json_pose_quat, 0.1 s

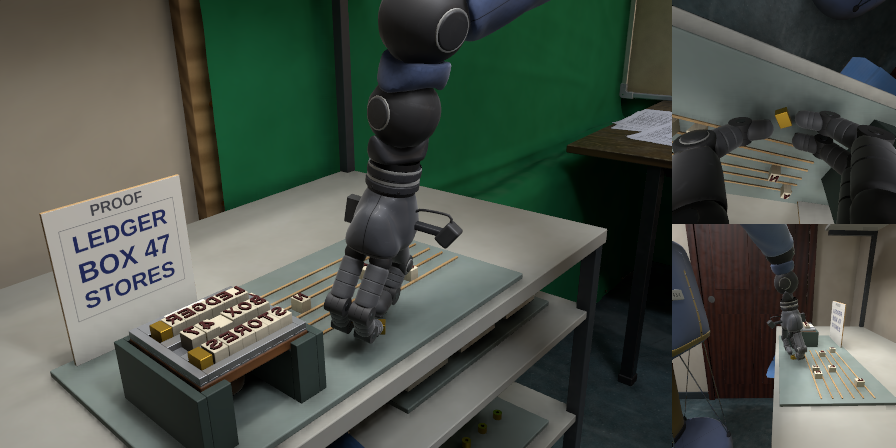R 650 -123 22, 15 9 -98, -39 92 3, 23, tips 0 -24 158, 15 22 160, -15 21 160. Base. Camera 125 316 421, 74 -56 -37, -62 -79 -5
{"arm": {"position": [0.650, -0.123, 0.022], "rotation": [0.081, -0.200, 0.976, 0.030], "gripper": 0.023, "thumb": [0.000, -0.024, 0.158], "index": [0.015, 0.022, 0.160], "middle": [-0.015, 0.021, 0.160]}, "base": [0.000, 0.000, 0.000]}

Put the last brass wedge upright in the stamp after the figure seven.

{"arm": {"position": [0.650, -0.124, 0.025], "thumb": [0.000, -0.023, 0.159], "middle": [-0.015, 0.022, 0.160]}}
